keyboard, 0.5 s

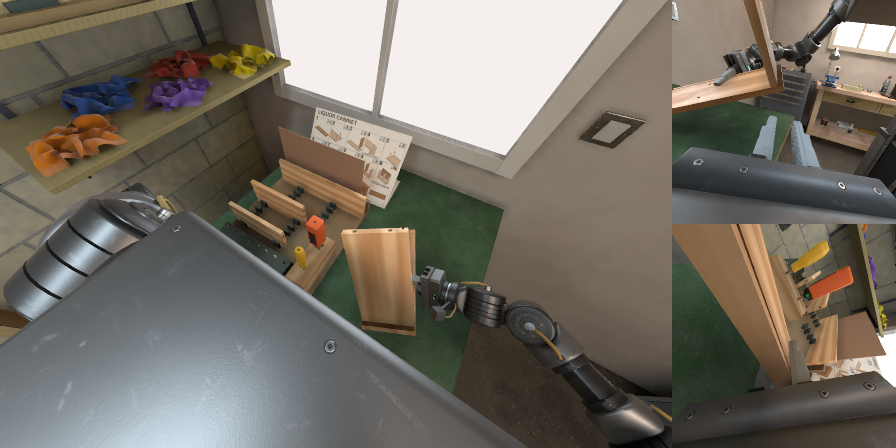R 178 615 236, -77 43 48, -21 -88 43, 15. L -53 605 132, 95 1 -31, -31 6 -95, 22. Base. Head 34 55. Camera 761, 0 82 57, 100 0 0

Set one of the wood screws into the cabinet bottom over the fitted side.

R> a1 r58 s7 k17 e3 j10 x15 L> a67 r6 s5 i12 e3 j15
